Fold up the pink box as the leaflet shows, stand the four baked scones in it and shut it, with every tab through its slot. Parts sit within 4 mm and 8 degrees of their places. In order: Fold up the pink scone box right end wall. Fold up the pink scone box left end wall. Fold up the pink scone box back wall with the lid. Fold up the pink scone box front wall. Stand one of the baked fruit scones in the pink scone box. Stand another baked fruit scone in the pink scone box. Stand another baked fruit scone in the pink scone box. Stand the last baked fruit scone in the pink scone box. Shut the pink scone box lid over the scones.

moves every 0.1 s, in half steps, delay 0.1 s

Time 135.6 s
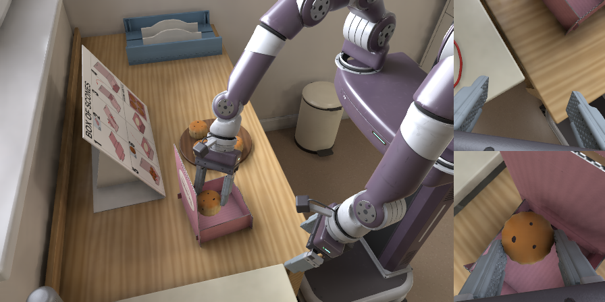C545 R490676388481587454407500537058e542576442 L539672353460589521545499589094e584557357

hold
R499528496499502499500
R493560490499506499500
R493574490
R497564494
R501548499
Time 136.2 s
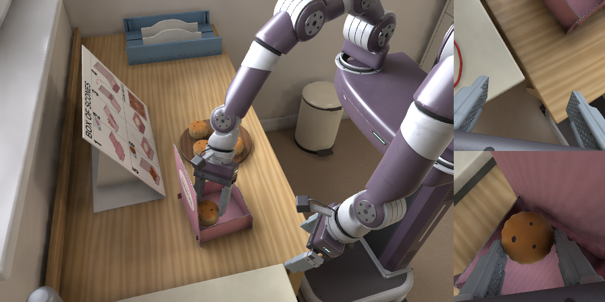C545 R489686386481587454408501540058e539585439 L539673353460589521545499589094e584557357

R500530500499500501506
R501514501
hold
R500498503
hold
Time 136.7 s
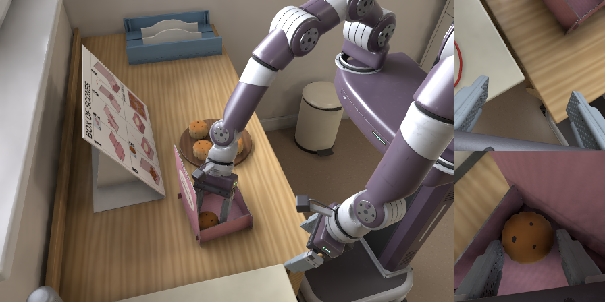C545 R489694385480587454408500540064e539592439 L539672353460589521545499589094e584557357

hold
hold
R504484507
R509466514500500500508
R513442521
R514428531
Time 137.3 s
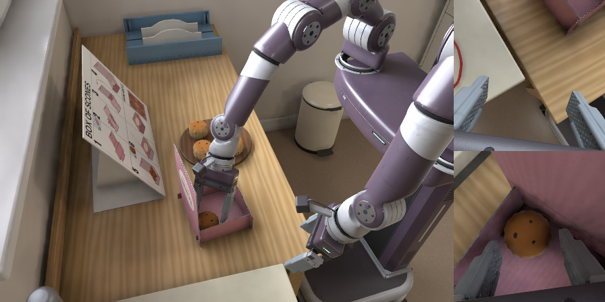C545 R490690387480587454408500540072e539589440 L539673353460589521545499589094e584557357

R504430549504496499500
R495448571506494497500
R488464595506492497500
R486480613508490497504
R485488623508488497500
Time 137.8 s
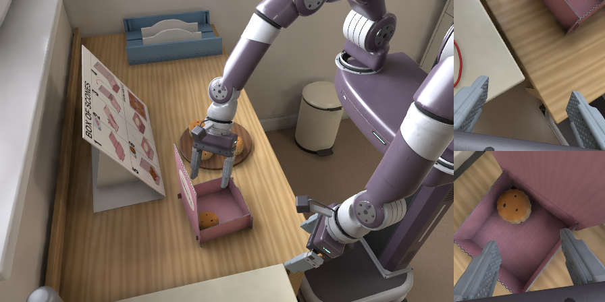C545 R489675405483588456407500536072e541574450 L539673353460589521545499589094e584557357

R482492626507488496500
R482496626508488497500
R485500623508490497503
R486502619508490497500
R486504613507490499500
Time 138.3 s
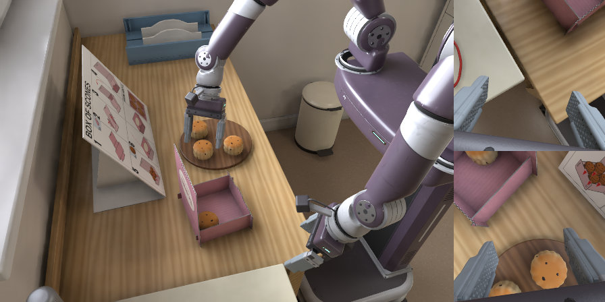C545 R484674437489591460403500526079e537570467 L539672353460589521545499589094e584557357

R485504612507490499500
R485504612508490497503
R486506613508490497500
R486504605507492499500
R493502566506494500500
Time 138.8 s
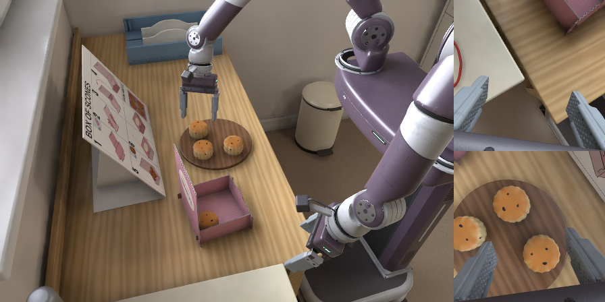C545 R479676467494593465401500516082e533573482 L539672353460589521545499589094e584557357

R500500525
hold
hold
hold
hold
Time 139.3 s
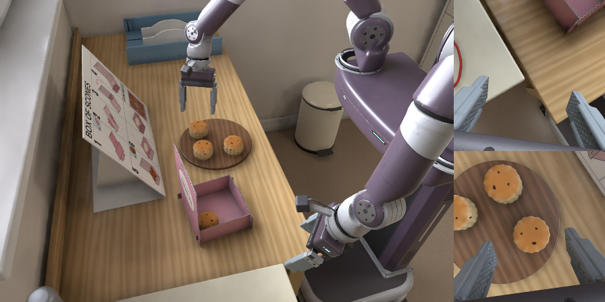C545 R479676472495594466401500515082e532574486 L539672353460589521545499589094e584557357

hold
R501500499
hold
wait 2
R500528497
R500556494
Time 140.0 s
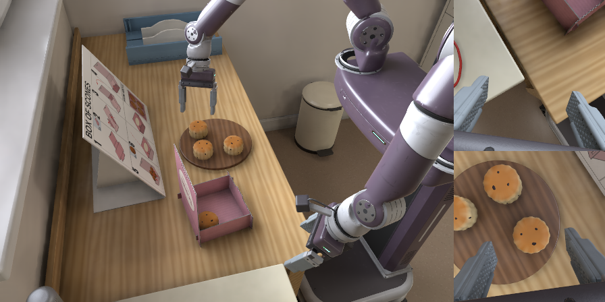C545 R479676472495594466401500515082e532574486 L539672353460589521545499589094e584557357

R500560494
R501550496
R503534497
R503518497
R501506499
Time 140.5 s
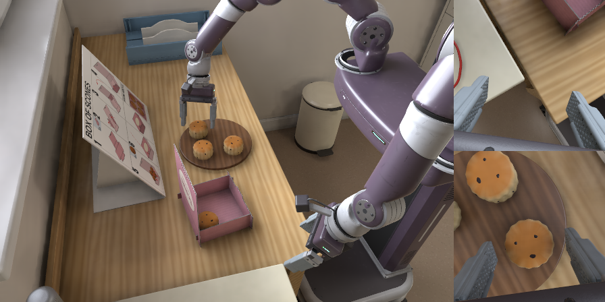C545 R479690471496594466401500514082e528584485 L539672353460589521545499589094e584557357

hold
hold
R501498501500500500473
hold
hold
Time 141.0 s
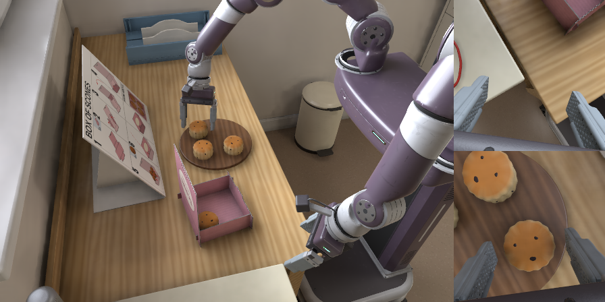C545 R478691471495594466401500515070e528584485 L539672353460589521545499589094e584557357

hold
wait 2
R510464487500496500500
R518432473500492500500
R532426453500488500500
R545438432500482500500
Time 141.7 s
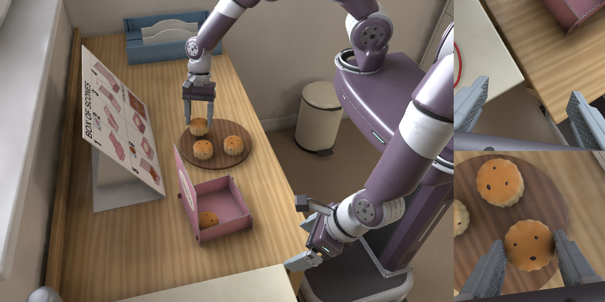C545 R480684468496594466401500512058e530579484 L539672353460589521545499589094e584557357

R556452412500476500500
R562464398499474499500
R551474392499476499500
R536482390499476499500
R514494390499476499500
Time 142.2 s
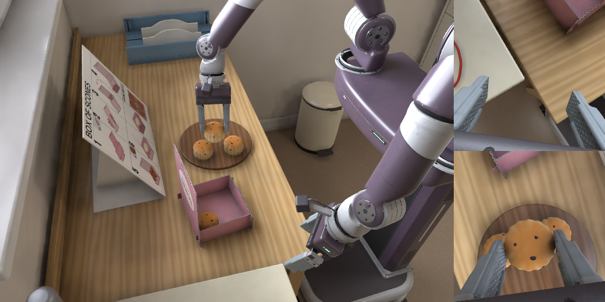C545 R493673445502594467400500492058e538567470 L539672353460589521545499589094e584557357

R493502391499478499500
R483506390499478499500
R478508388499478499500
R477508390499480501500
R478506397499482501500
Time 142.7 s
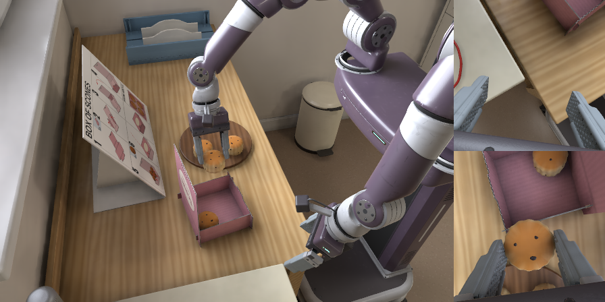C545 R491673415511594468404501472058e534574454 L539672353460589521545499589094e584557357

R488502435497488500500
R497500477
hold
hold
R501498501499500501500
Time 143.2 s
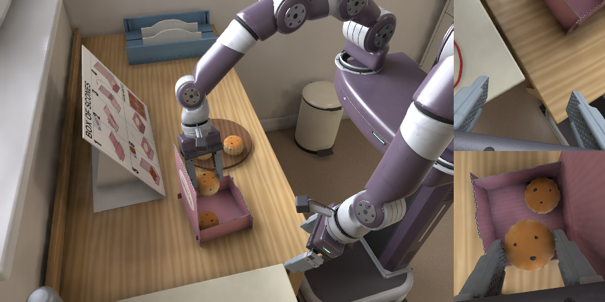C545 R488675401514594469407501463058e532582446 L539672353460589521545499589094e584557357

hold
R500516500
R499546501
R499568501
R499570501
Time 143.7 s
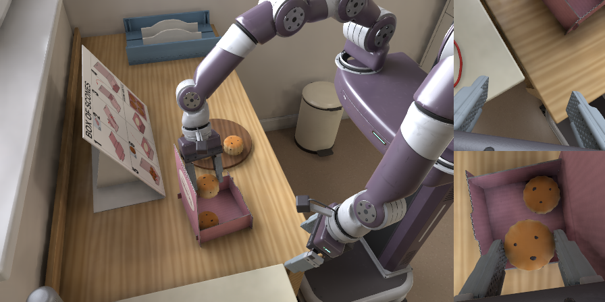C545 R488679401513594468407501463058e531585445 L539672353460589521545499589094e584557357

R501558501
R501540501
R501522501500500503509
hold
hold
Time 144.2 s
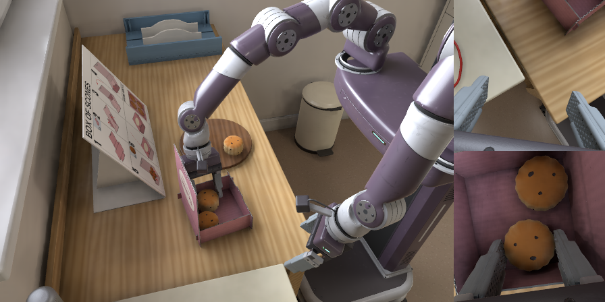C545 R488693401513594469407501463063e529595444 L539672353460589521545499589094e584557357

hold
R501492501494506514500
R500482500485516538500
R494478503483518548496
R486488503489514537500
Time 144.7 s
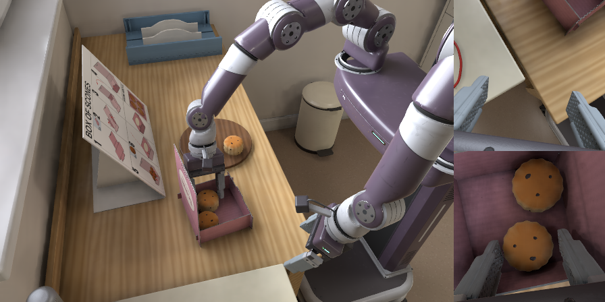C545 R487692400499593463406486469067e533589445 L539673353460589521545499589094e584557357

R482498499496508521487
R487498496 L499500501
R493496496499500501496
R496496499
R497496500
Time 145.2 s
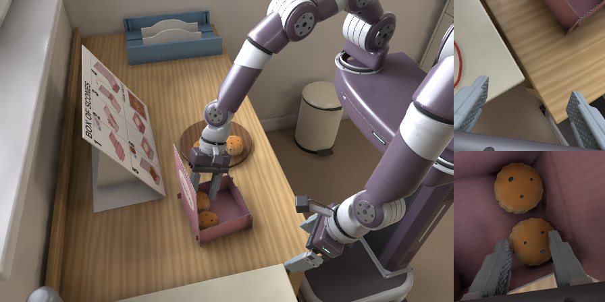C545 R484690400479589459408468476046e537587446 L539673353460589521545499589094e584557357

hold
hold
hold
R504490504
R509478506500498500500
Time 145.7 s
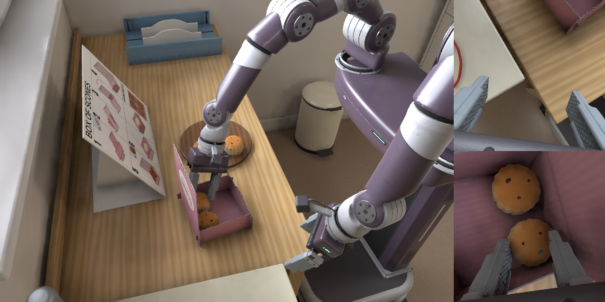C545 R483690400479589459408468476046e537587446 L539673353460589521545499589094e584557357

R511456506503488494500
R513438513504480487506
R507440541503496483500
R500452574501520482511
R497468599500536480500
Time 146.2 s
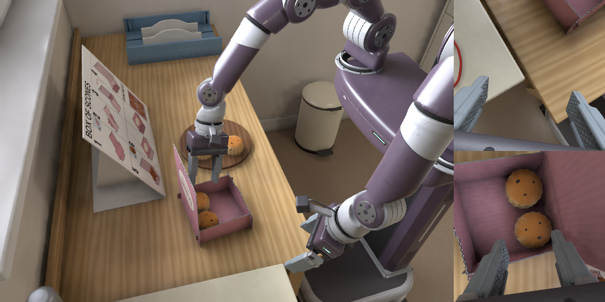C545 R485678406489591460407476471063e537578449 L539673353460589521545499589094e584557357

R496482615500542480510
R496494620501544479500
R496500617501542479509
R496504615503542480500
R495504605503540483500
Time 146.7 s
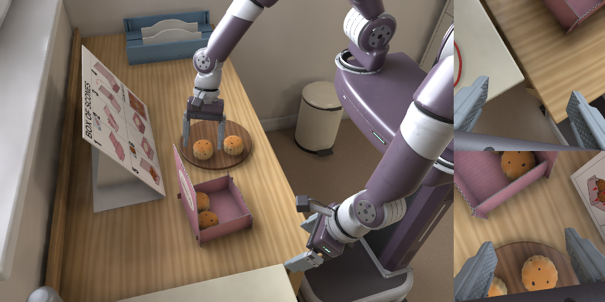C545 R484675435491593463401493508082e536570464 L539673353460589521545499589094e584557357

R499504566501526490500
R502502527501510496500
hold
hold
R500528500
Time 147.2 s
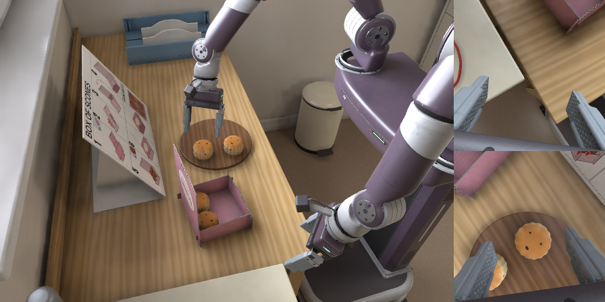C545 R483675447491593465403500524082e535569472 L539673353460589521545499589094e584557357

R499556499
R497562497
R500550497500500500500
R501532499
R501518499
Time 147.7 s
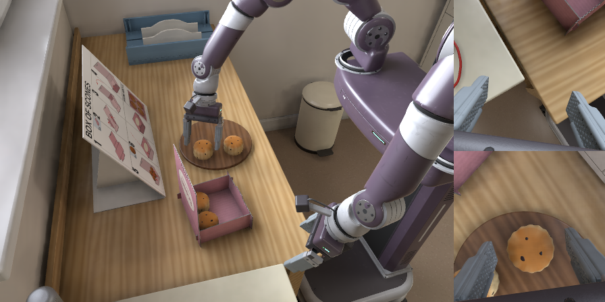C545 R483688446492594466403501523082e530578471 L539673353460589521545499589094e584557357

R503508500
R501502501
hold
R500498500500500500473
hold
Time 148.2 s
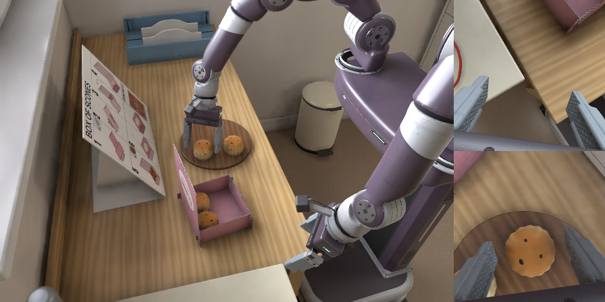C545 R483690446492594466403500524082e529581471 L539673353460589521545499589094e584557357

hold
hold
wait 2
R506466491499504499500
R510436479499510499500
R515430459499516499500
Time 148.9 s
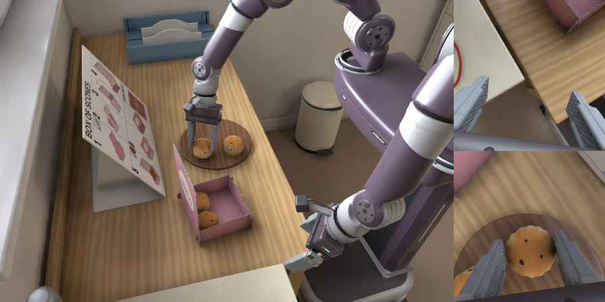C545 R483686445491593465403501526057e530579470 L539673353460589521545499589094e584557357

R522442438499522496500
R528456415497528494500
R532468399496532493500
R535476394496534493500
R536486395496534493500
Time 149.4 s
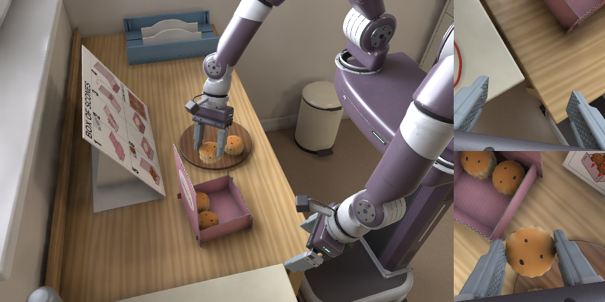C545 R489674424487593466413505549057e538566460 L539673353460589521545499589094e584557357

R534494398496534493500
R532500402494534494500
R532502402496534496500
R531502409497530494500
R520500443497518497500
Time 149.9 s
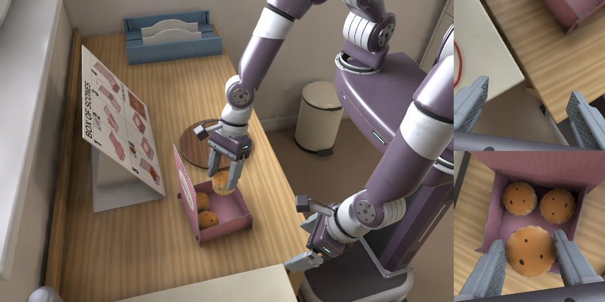C545 R498673396481593468433511573057e544565443 L539673353460589521545499589094e584557357

R507500482
R500498500
hold
R501502501
R501530499499500499500
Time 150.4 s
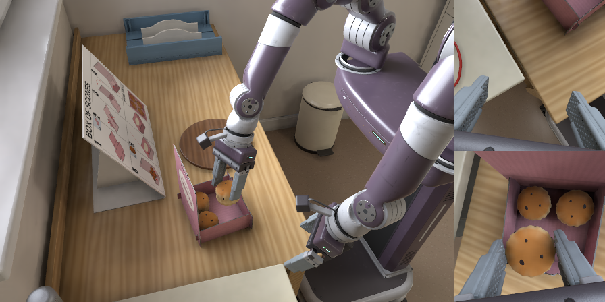C545 R499673392480593468437513576057e545566438 L539673353460589521545499589094e584557357

R500558494
R500570497
R501566499499500501500
R501548501
R503530503499500501509
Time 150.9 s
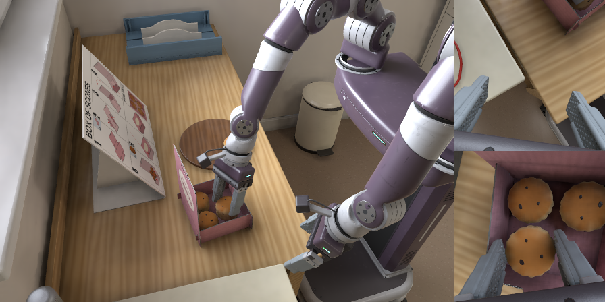C545 R499689390481593468437513576057e542577435 L539673353460589521545499589094e584557357

R503514503
R503502503499498499500
R506492503491488486500
R510484501483480475496
R508486500483484475500
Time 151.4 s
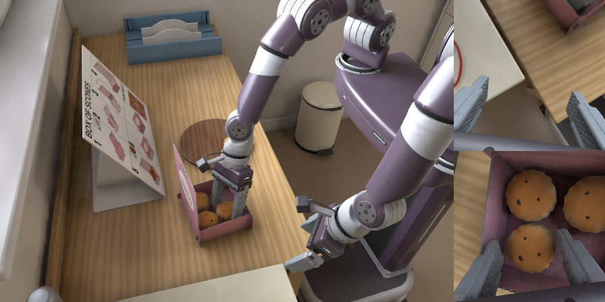C545 R500691391488592463434520572064e541581436 L539673353460589521545499589094e584557357

R506494497490492482488
R503498500497496489500
R500496503499498496496
R500494503
R503496500
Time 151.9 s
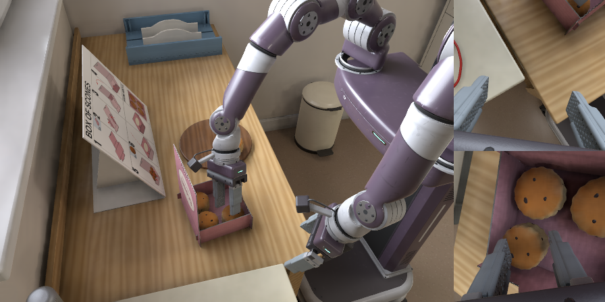C545 R501690390502590457433533567046e537584439 L539673353460589521545499589094e584557357

R504498499
hold
hold
hold
R500490506
R500478508501500501500
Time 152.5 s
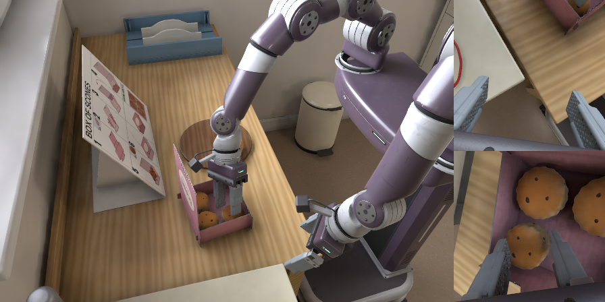C545 R501689390502590457433533567046e537583439 L539673353460589521545499589094e584557357

R497456511506508506500
R494440517511514508504
R500440545517494508500
R507454578521468507509
R512472605525450506500
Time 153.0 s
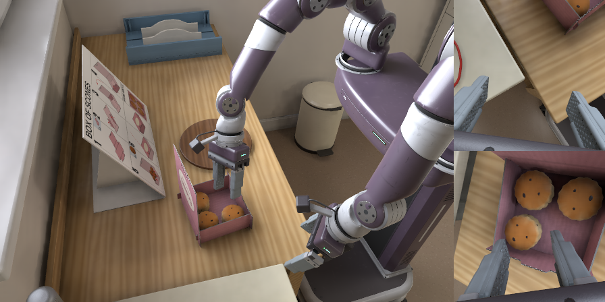C545 R501677397496594465430522568059e541572442 L539673353460589521545499589094e584557357

R513482620528444506508
R513490626530442504500
R515496627530442504508
R513500623530442504500
R513504620530442504507
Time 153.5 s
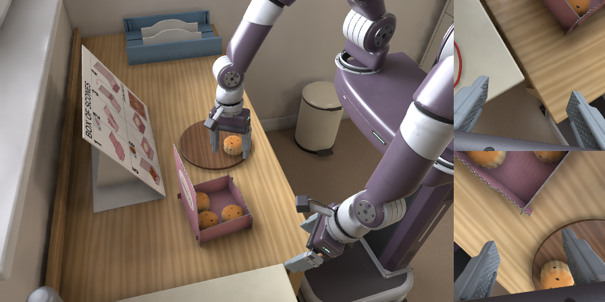C545 R504674428503599489404506528075e542563452 L539673353460589521545499589094e584557357

R512504616528444506500
R512504607527448507500
R509502568518468504500
R504500527
R503500506504498499500
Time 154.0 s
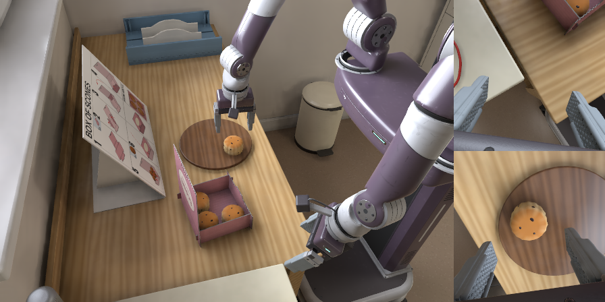C545 R506675452499600509401500488082e543559459 L539672353460589521545499589094e584557357

R501500501
hold
hold
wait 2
R503498503
hold
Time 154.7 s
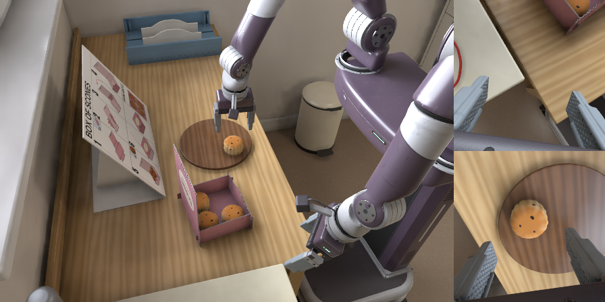C545 R506675452499599510401501488082e543559459 L539673353460589521545499589094e584557357

hold
hold
R500530500e493528496
R499560499
R500564500
R500548500500500503500
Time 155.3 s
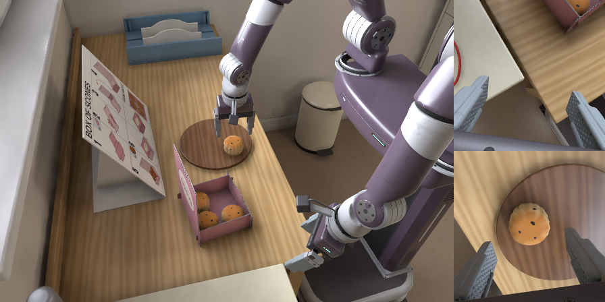C545 R506681452500599511401501488082e541565458 L539673353460589521545499589094e585557358

R501534501
R503520503
R503508503
hold
hold
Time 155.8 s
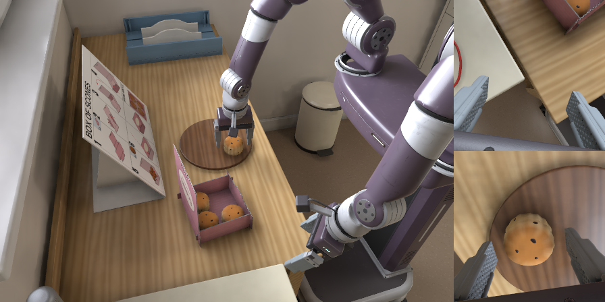C545 R506690452499599511401500488082e537571457 L539673353460589521545499589094e585557358

R500498500500498500473
hold
R501498501500500500500
hold
hold
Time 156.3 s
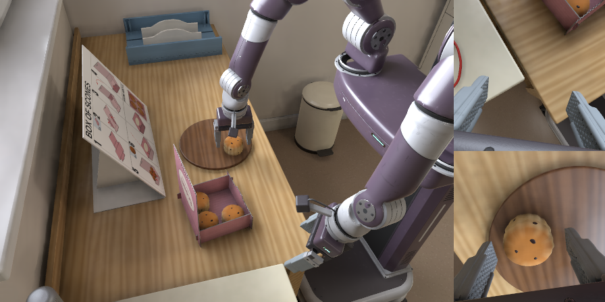C545 R506690452499599511401500487080e537571457 L539673353460589521545499589094e585557358

hold
hold
hold
R499466490500492500500
R497434475500480500500
R494428452500468500500
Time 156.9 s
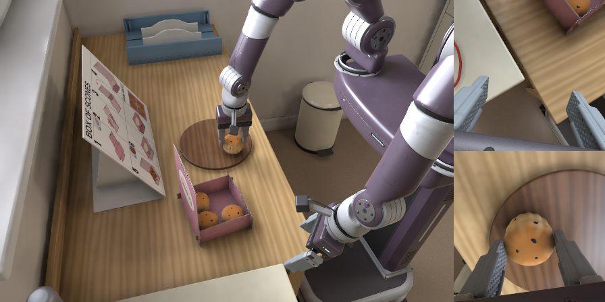C545 R505685450498599511401500483058e539569457 L539673353460589521545499589094e585557358

R490440431500456500500
R484458408499442499500
R480474390499432499500
R480486384499430499500
R481494386499430499500
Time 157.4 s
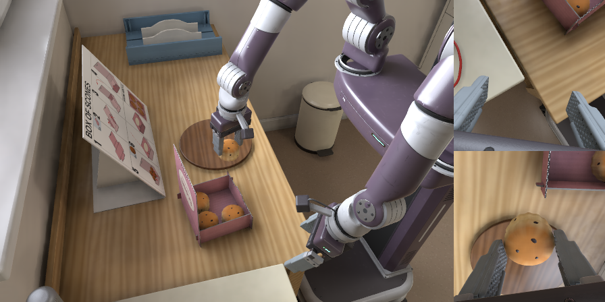C545 R501673428493599509421500438058e544563448 L539673353460589521545499589094e585557358

R481500388497430500500
R483504398497434500500
R490502436499458501500
R497500477
hold
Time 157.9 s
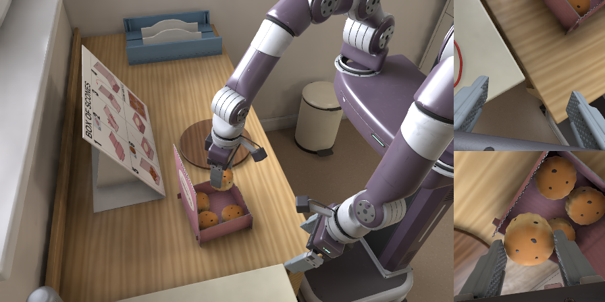C545 R497674404490599505461501408058e544572436 L539673353460589521545499589094e585557358

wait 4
R500498503
hold
hold
hold
R500522503
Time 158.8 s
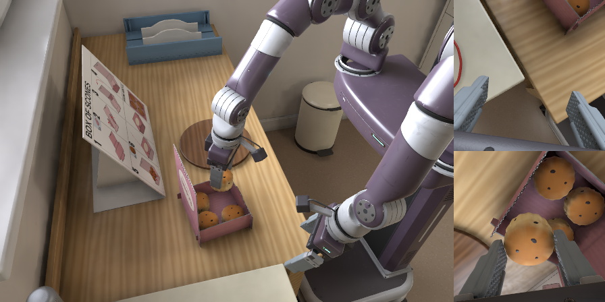C545 R497674404490599504461500408058e544572435 L539673353460589521545499589094e585557358

R500546503500500497500
R499550499503500497500
R499540496506500497500
R499528493508500497500
R499522493511500497500
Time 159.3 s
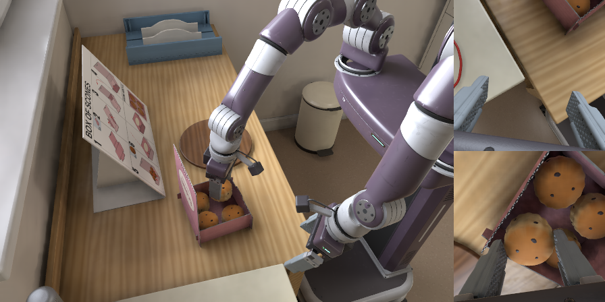C545 R496685403493599508461504408058e541580433 L539673353460589521545499589094e585557358

R499522496508500497500
R500526500506500497500
R501522501
R501518501500500500505
hold
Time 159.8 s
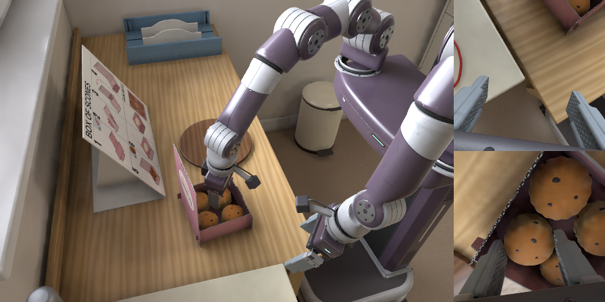C545 R496691402495599514461511409058e539589429 L539673353460589521545499589094e585557358

hold
hold
R501496501499500501500
R503482503494500503500
R504470501490500504500
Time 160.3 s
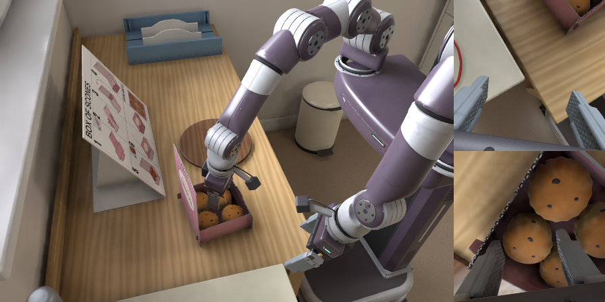C545 R496691402495599513461510408063e539589429 L539673353460589521545499589094e585557358

R503474500
hold
R500498503500500500500
hold
R501498504499500501460
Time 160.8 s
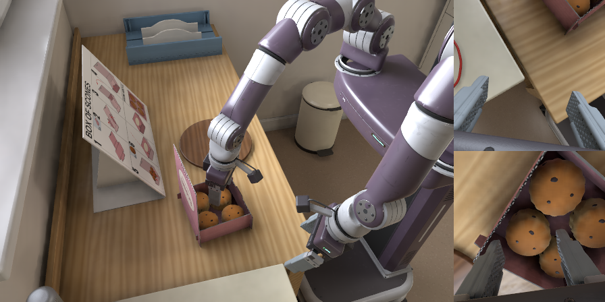C545 R496688402493599509461505408063e540584431 L539673353460589521545499589094e585557358

R496502504494500503460
R490506504490500504471
R492510503
R499510504
R504506507
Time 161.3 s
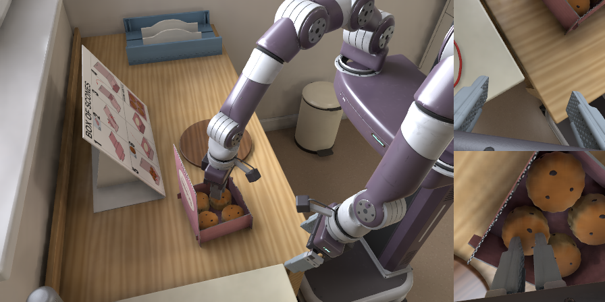C545 R494689402491599505461501408016e539584432 L539673353460589521545499589094e585557358

R507504513
R509504514
R507502513
R506494508
R504486504
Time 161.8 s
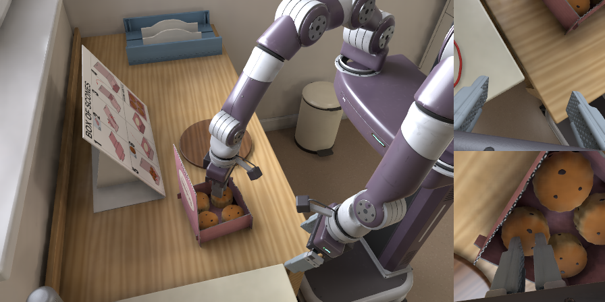C545 R495690404491599504461500408016e539583433 L539673353460589521545499589094e585557358

R501486501
R501492501
hold
hold
R499496482
R498492462
